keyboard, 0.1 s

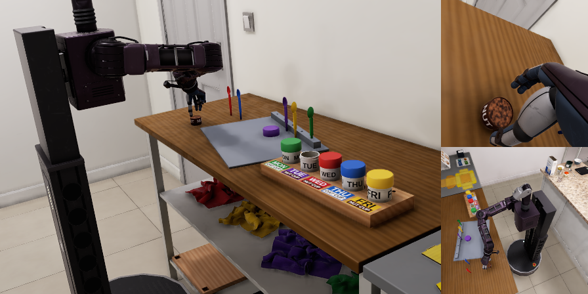R -150 493 1824, 0 100 0, 31 0 95, 67, tips 13 -1 104, 20 79 105, 6 79 105, -8 34 55, -17 33 50. Base. Camera 549, -3 34 94, 100 9 0

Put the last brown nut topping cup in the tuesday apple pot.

> s1
